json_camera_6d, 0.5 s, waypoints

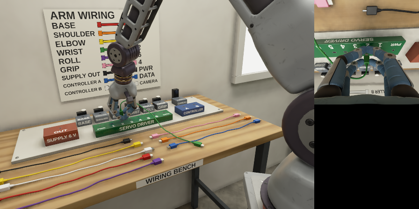R -131 36 800, -12 79 61, -90 17 -39, 0, tips 18 -5 145, 18 4 146, -18 12 146, -18 -13 146. Camera 376, -4 -94 -34
{"arm": {"position": [-0.131, 0.036, 0.800], "rotation": [0.411, 0.594, -0.692, -0.904, 0.169, -0.392], "gripper": 0.000, "thumb": [0.018, -0.005, 0.145], "index": [0.018, 0.004, 0.146], "middle": [-0.018, 0.012, 0.146], "ring": [-0.018, -0.013, 0.146]}}

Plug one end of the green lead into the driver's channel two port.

{"arm": {"position": [-0.132, 0.036, 0.803], "rotation": [0.410, 0.596, -0.691, -0.905, 0.169, -0.391], "gripper": 0.000, "thumb": [0.018, 0.021, 0.128], "index": [0.018, -0.033, 0.116], "middle": [-0.018, -0.028, 0.119], "ring": [-0.018, 0.028, 0.118]}}
